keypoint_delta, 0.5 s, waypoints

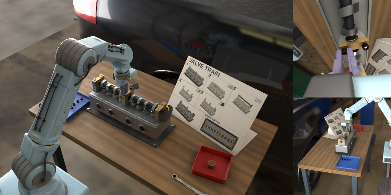R -106 838 1043, 1 100 0, 62 0 79, 12. Base. Camera 1030, 0 64 77, 100 0 0

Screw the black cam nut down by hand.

R498501507499500529499500470 B500500500
